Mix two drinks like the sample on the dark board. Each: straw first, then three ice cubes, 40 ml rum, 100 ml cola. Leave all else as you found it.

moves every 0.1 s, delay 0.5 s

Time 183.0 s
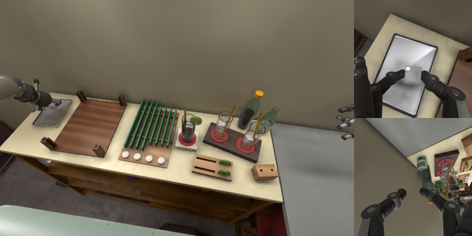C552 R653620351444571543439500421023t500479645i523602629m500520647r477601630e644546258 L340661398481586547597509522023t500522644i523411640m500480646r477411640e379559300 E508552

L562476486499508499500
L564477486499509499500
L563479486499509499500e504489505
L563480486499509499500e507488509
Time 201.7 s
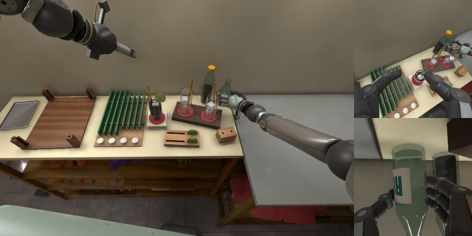C552 R565660417464535586408500461050t500463645i523530646m500530646r477528646e606593291 L458579380535571562587500450041t500530645i523397629m500471646r477397629e375530289 E508552

hold
hold
hold
R501487497498499501500e504490503
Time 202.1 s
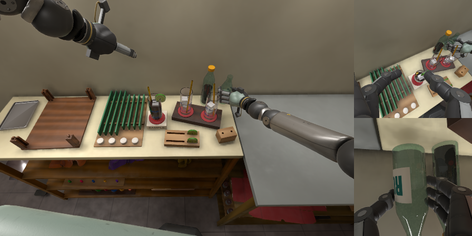C552 R565653417464534587408500461050t500463644i523530646m500530646r477528646e610590290 L458579380535571562587500450041t500530645i523397629m500471646r477397629e374530289 E508552

R502475495496498503500e512480501
R507465488492496507500
R510466477488494509500
R513465468485493511500
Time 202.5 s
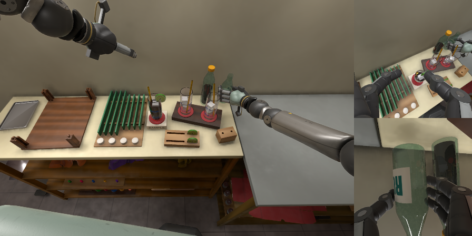C552 R565653417464534587408500461050t500463644i523530646m500530646r477528646e610590290 L458579380535571562587500450041t500530645i523397629m500471646r477397629e375530289 E508552

R512469460483492513500
R508475455482491514500
R500480454481490515500
R489485457480490515500
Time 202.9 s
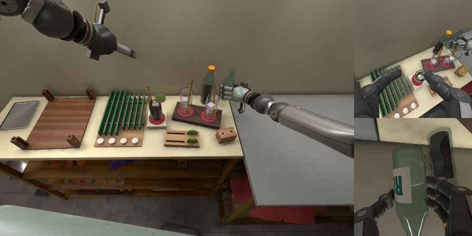C552 R568642412456540580410488457050t500463644i523530646m500530646r477528646e620580287 L458580380535571561587500450041t500530645i523397629m500471646r477397629e375530289 E508552

R479489460480490515500e504491498
R468493465481490514500e497497507
R459496468481490514500e492502511
R455500472483491513500e489506514
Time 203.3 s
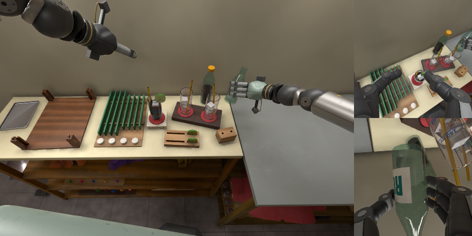C552 R570632396441548565419463454050t500463644i523530646m500530646r477528646e631570278 L458580380535571562587500450041t500530645i523397629m500471646r477397629e374530290 E508552

R455503475484492512500
R455504476485493512500
R458506475487493511500
R469508476489494508500
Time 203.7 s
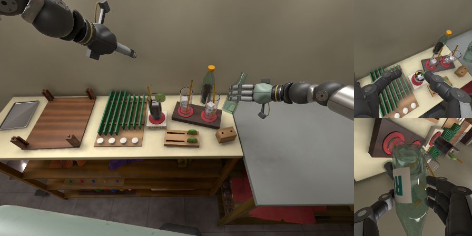C552 R560628380423549540437435458050t500463644i523530646m500530646r477528646e632568278 L458580380535571562587500450041t500530645i523397629m500471646r477397629e374530290 E508552

R481506480492496506500
R491502488
R497500495
hold
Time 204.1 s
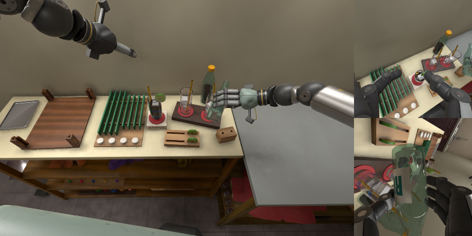C552 R540630369411541520454416470050t500463644i523530646m500530646r477528646e627573283 L458579380535571562587500450041t500530645i523397629m500471646r477397629e375530290 E508552

hold
hold
hold
hold
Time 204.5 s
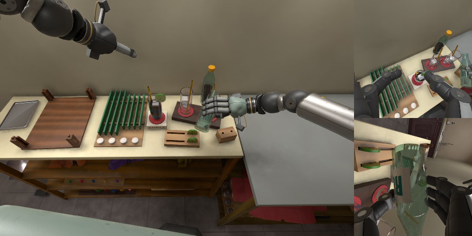C552 R533632362408536512462411476050t500463644i523530646m500530646r477528646e626576283 L458579380535571562587500450041t500530645i523397629m500471646r477397629e375530290 E508552

R500499499
hold
hold
R500498498
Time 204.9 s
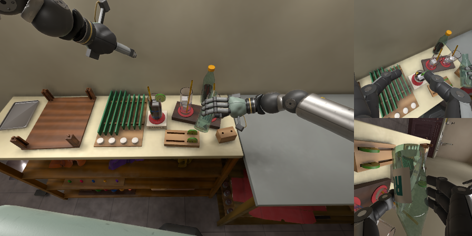C552 R533632362408536512462411476050t500463644i523530646m500530646r477528646e626576283 L458579380535571562587500450041t500530645i523397629m500471646r477397629e375530290 E508552

hold
R500499498499500500500
R501500500497500501500
R501501501494500503500
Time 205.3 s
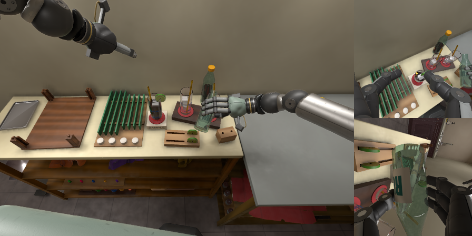C552 R533633362408536512462411476050t500463644i523530646m500530646r477528646e625576283 L458579380535571562587500450041t500530645i523397629m500471646r477397629e375530290 E508552

R501502502491500504500
R501502502490500504500
R501502502490499504500
R502502502491500504500
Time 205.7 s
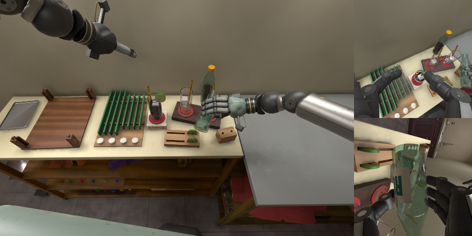C552 R533633362408537511462411477050t500463644i523530646m500530646r477528646e625576284 L458579380535571562587500450041t500530645i523397629m500471646r477397629e375530290 E508552

R501499501491500504500
R501494500491500504500
R500491500492500504500
R500491500492500504500
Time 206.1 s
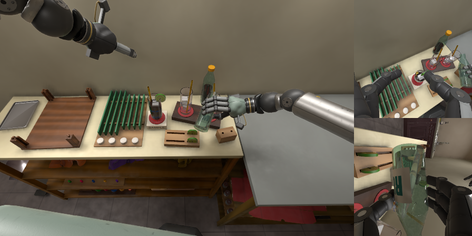C552 R533634363406533507467406489050t500463644i523530646m500530646r477528646e621578287 L458579380535571562587500450041t500530645i523397629m500471646r477397629e375530290 E508552

R500493499493500503500
R501495499496500502500
R501496498498500501500
hold
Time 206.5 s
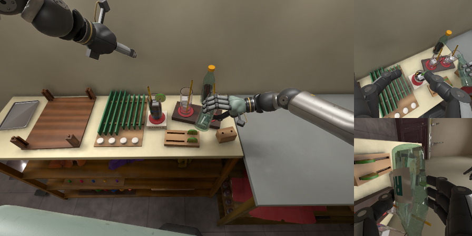C552 R533633364404527502473404502050t500463644i523530646m500530646r477528646e619580289 L458579380535571562587500450041t500530645i523397629m500471646r477397629e375530289 E508552

R500497499499500500500
hold
R500498499499500501500
hold
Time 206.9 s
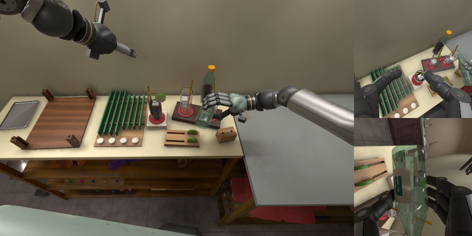C552 R534631364403524500476403510050t500463644i523530646m500530646r477528646e618580289 L458579380535571562587500450041t500530645i523397629m500471646r477397629e375530289 E508552

hold
R500497499499500500500
R500499498501500499500
R500501498504500499500
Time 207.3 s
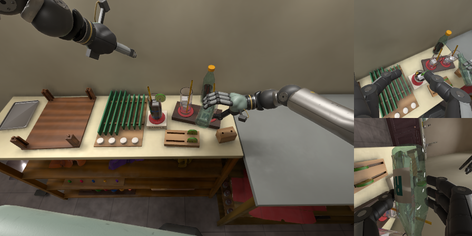C552 R533631365403524500476403511050t500463644i523530646m500530646r477528646e617580290 L458579380535571562587500450041t500530645i523397629m500471646r477397629e375530290 E508552

R501506497508500497500
R500510497513500494500
R500512497516500493500
R501513498517500493500
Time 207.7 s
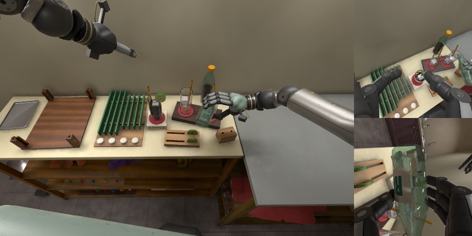C552 R533630365403523499477403512050t500463644i523530646m500530646r477528646e617580290 L458579380535571562587500450041t500530645i523397629m500471646r477397629e375530290 E508552

R501508498516500494500
R500502498514500494500
R500494498512500495500
R500489498510500496500e507490497
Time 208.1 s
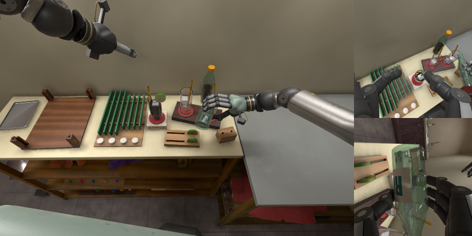C552 R533634364404529503471404497050t500463644i523530646m500530646r477528646e620580288 L458579380535571562587500450041t500530645i523397629m500471646r477397629e375530289 E508552

R500490497506500497500
hold
hold
hold
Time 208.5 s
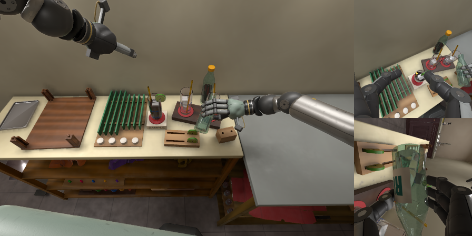C552 R533638364407536511463410476050t500463644i523530646m500530646r477528646e623578285 L458579380535571562587500450041t500530645i523397629m500471646r477397629e375530290 E508552

hold
hold
hold
hold
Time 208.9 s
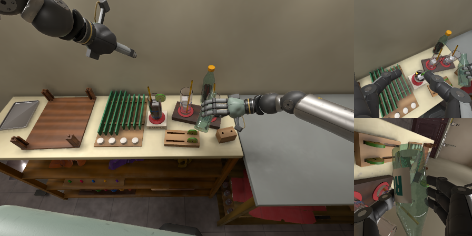C552 R533635364409538514459414470050t500463644i523530646m500530646r477528646e625576284 L458579380535571562587500450041t500530645i523397629m500471646r477397629e375530290 E508552

hold
hold
hold
hold
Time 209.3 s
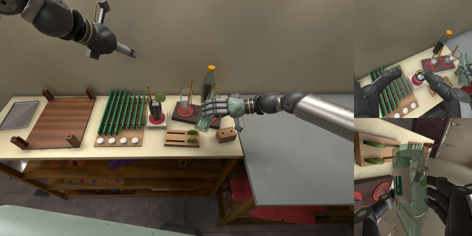C552 R533635364409538514459414470050t500463644i523530646m500530646r477528646e625576284 L458579380535571562587500450041t500530645i523397629m500471646r477397629e375530290 E508552

hold
hold
hold
hold
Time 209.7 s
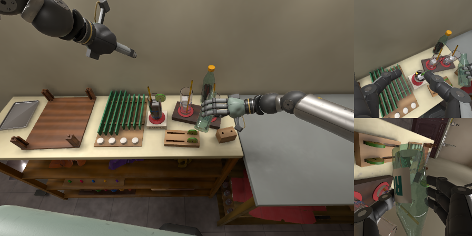C552 R533635364409538514459414470050t500463644i523530646m500530646r477528646e625576284 L458579380535571562587500450041t500530645i523397629m500471646r477397629e375530290 E508552

hold
hold
R501498500496500502500
R501498500492500504500
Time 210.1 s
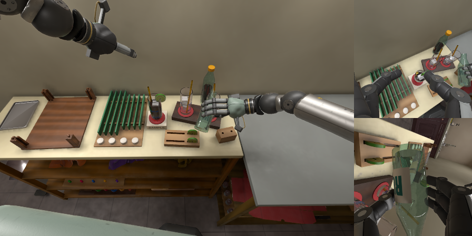C552 R533635364409538514459414470050t500463644i523530646m500530646r477528646e625576284 L458579380535571562587500450041t500530645i523397629m500471646r477397629e375530290 E508552

R501498500490500505500
R500498499490500504500
R500498499490500504500
R501498500490500505500
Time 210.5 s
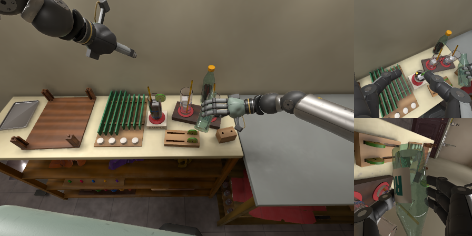C552 R533635364408538513460413470050t500463644i523530646m500530646r477528646e624576285 L458579380535571562587500450041t500530645i523397629m500471646r477397629e375530290 E508552

R501498500490500505500
R500497499490500504500
R500495499491500503500
R500492499491500503500
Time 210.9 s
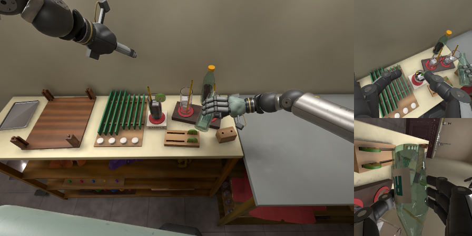C552 R533635364406534508465408483050t500463644i523530646m500530646r477528646e622578286 L458579380535571562587500450041t500530645i523397629m500471646r477397629e375530290 E508552

R501491500491500504500
R501491500492500504500
R501494499494500503500
R500496499
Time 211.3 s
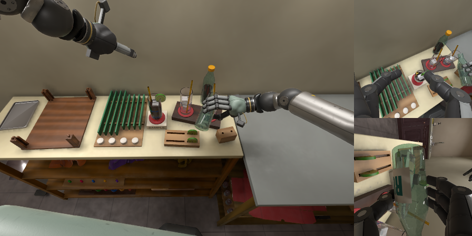C552 R534634364404528503472404498050t500463644i523530646m500530646r477528646e619579288 L458579380535571562587500450041t500530645i523397629m500471646r477397629e375530290 E508552

R500502498504500498500
R500507497510500496500
R500510497514500494500
R500511497516500493500
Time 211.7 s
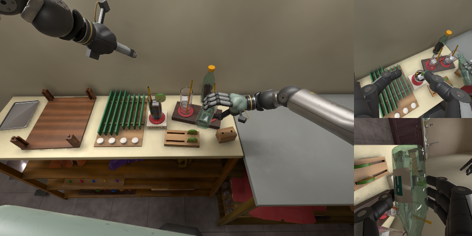C552 R534631365403524500476403510050t500463644i523530646m500530646r477528646e617580290 L458579380535571562587500450041t500530645i523397629m500471646r477397629e375530290 E508552

R500505497515500494500
R500499497513500495500
R500493497511500495500
R500490497509500496500
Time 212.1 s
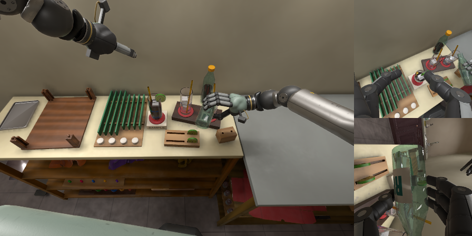C552 R534633365404527502473404502050t500463644i523530646m500530646r477528646e619580289 L458579380535571562587500450041t500530645i523397629m500471646r477397629e375530289 E508552

R500492497
hold
R500498499500500500500
hold
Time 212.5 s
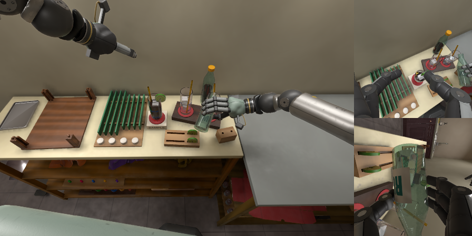C552 R534635364406534509465408482050t500463644i523530646m500530646r477528646e622578286 L458579380535571562587500450041t500530645i523397629m500471646r477397629e375530290 E508552

hold
R490498501
R478497503499500501500
R464496506e481504517
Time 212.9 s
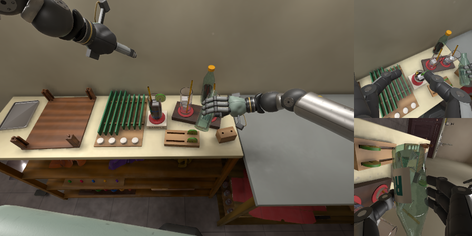C552 R533633364407536511462410476050t500463644i523530646m500530646r477528646e624577285 L458579380535571562587500450041t500530645i523397629m500471646r477397629e375530290 E508552

R456495509498500501500e476503520
R452494510497500501500
R455495509
R463495507499501500500
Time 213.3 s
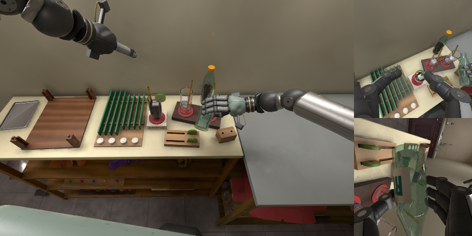C552 R529633365407536511463410476050t500463644i523530646m500530646r477528646e622578287 L458579380535571562587500450041t500530645i523397629m500471646r477397629e374530290 E508552

R475496505499501500500
R488497501
hold
hold
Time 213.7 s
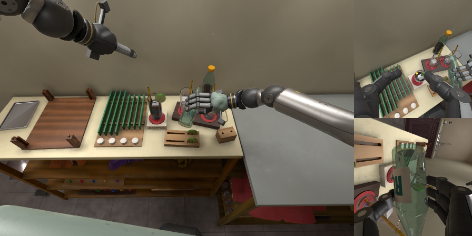C552 R512632369407535509464409479050t500463644i523530646m500530646r477528646e611580295 L458580380535571562587500451041t500530645i523397629m500471646r477397629e375530290 E508552

hold
hold
hold
hold
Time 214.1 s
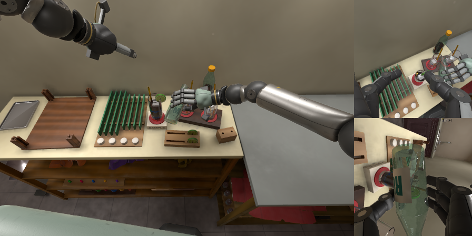C552 R502631371407535509464409480050t500463644i523530646m500530646r477528646e607581298 L459580380535571562587500450041t500530645i523397629m500471646r477397629e375530289 E508552

hold
hold
hold
hold
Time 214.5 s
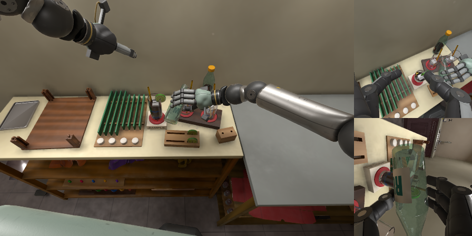C552 R502631371407535510464409480050t500463644i523530646m500530646r477528646e607581298 L458580380535571562587500450041t500530645i523397629m500471646r477397629e375530289 E508552

hold
hold
hold
hold
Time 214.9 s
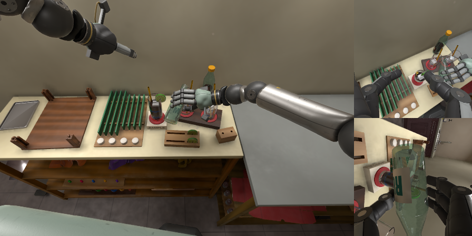C552 R502631371407535510464409480050t500463644i523530646m500530646r477528646e607581298 L458580380535571562587500450041t500530645i523397629m500471646r477397629e375530290 E508552

hold
hold
hold
hold
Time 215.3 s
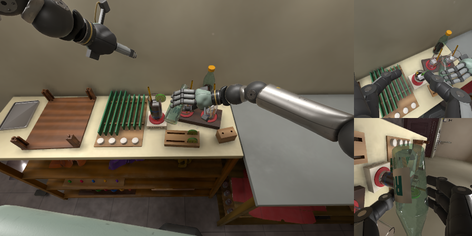C552 R502631371407535510464409480050t500463644i523530646m500530646r477528646e607581298 L458580380535571562587500450041t500530645i523397629m500471646r477397629e375530289 E508552

hold
hold
hold
R501501500495500503500
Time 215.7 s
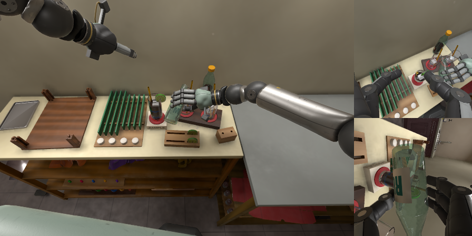C552 R502631371407535510464409480050t500463644i523530646m500530646r477528646e607581298 L458580380535571562587500450041t500530645i523397629m500471646r477397629e375530289 E508552

R502505502489500505500
R502507503487500506500
R502505503488500505500
R502500501489500505500
